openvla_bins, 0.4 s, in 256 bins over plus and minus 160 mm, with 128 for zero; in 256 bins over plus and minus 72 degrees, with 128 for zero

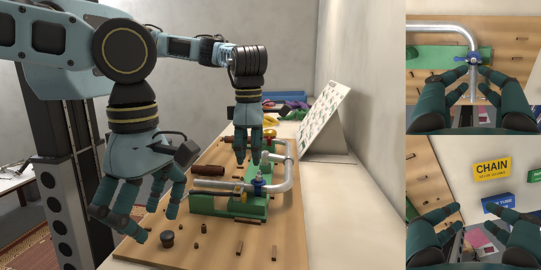R -76 120 344, 5 96 27, -55 25 -80, 40, tips 19 -29 123, 19 27 122, -19 27 122, -19 -27 122. L 111 52 602, 6 96 26, -31 27 -91, 16, tips 18 15 131, 19 -17 131, -19 -17 131, -19 16 131. Base. Camera 364, -6 -96 -26

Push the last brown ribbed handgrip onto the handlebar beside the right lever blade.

128 128 128 128 128 128 255 128 111 129 128 144 128 128 143 128 128 113 128 128 128 128 128 128 128 36 128 128 128 128 128 128 128 128 128 128 128 128 128 128 128
